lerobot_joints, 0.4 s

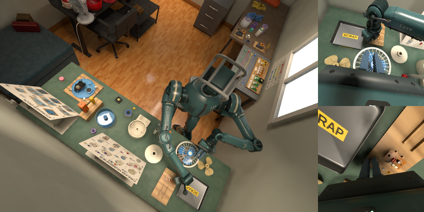R joints 79 3 -93 45 -96 79 18, 582 -35 24, 1 0 -100, 42 -91 0, 9. L joints 84 36 -78 133 -129 84 70, 429 34 231, 63 -31 -71, -43 -90 1, 13. Torso joints 375. Base. Camera 584 -414 1273, -41 11 -91, -13 98 18
{"right_j1.pos": 78.7, "right_j2.pos": 2.7, "right_j3.pos": -93.2, "right_j4.pos": 45.4, "right_j5.pos": -95.6, "right_j6.pos": 79.2, "right_j7.pos": 18.5, "right_grip.pos": 8, "left_j1.pos": 83.9, "left_j2.pos": 35.7, "left_j3.pos": -77.5, "left_j4.pos": 132.5, "left_j5.pos": -129.3, "left_j6.pos": 83.7, "left_j7.pos": 69.8, "left_grip.pos": 12, "t1.pos": 375.3, "forward.pos": 0.0, "left.pos": 0.0, "turn_left.pos": 0.0}

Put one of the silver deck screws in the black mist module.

{"right_j1.pos": 79.5, "right_j2.pos": 3.1, "right_j3.pos": -93.0, "right_j4.pos": 46.3, "right_j5.pos": -95.3, "right_j6.pos": 80.0, "right_j7.pos": 18.9, "right_grip.pos": 5, "left_j1.pos": 83.9, "left_j2.pos": 35.7, "left_j3.pos": -77.5, "left_j4.pos": 132.6, "left_j5.pos": -129.2, "left_j6.pos": 83.8, "left_j7.pos": 69.8, "left_grip.pos": 12, "t1.pos": 375.2, "forward.pos": 0.0, "left.pos": -0.2, "turn_left.pos": 0.0}
